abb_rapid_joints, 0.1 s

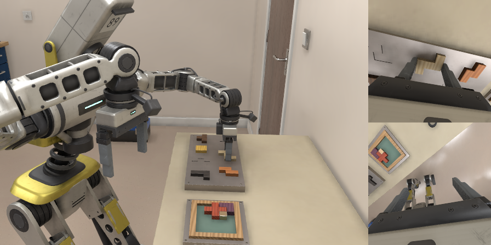R joints 125 50 -95 109 -61 103 -119, 370 -201 273, 0 0 -100, 0 -100 0, 110. L joints 61 72 -63 108 -99 91 57, 400 357 39, 0 0 -100, 40 -92 0, 62. Torso joints 357. Base. Camera 779 -732 620, -42 83 -37, 89 46 0
T_ROB_R: MoveAbsJ [125.0,49.8,-95.2,108.7,-61.3,102.9,-118.7], vmax, fine, tool0;
T_ROB_R: g_MoveTo 110.0;
T_ROB_L: MoveAbsJ [60.6,72.1,-63.4,107.9,-98.8,91.2,57.0], vmax, fine, tool0;
T_ROB_L: g_MoveTo 61.7;
Set_torso [357.0];
Set_base [0.0,0.0,0.0];

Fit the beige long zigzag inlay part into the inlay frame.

T_ROB_L: MoveAbsJ [60.9,72.2,-63.1,108.0,-98.5,91.7,57.1], vmax, fine, tool0;
T_ROB_L: g_MoveTo 52.6;
Set_base [-0.1,0.0,0.0];
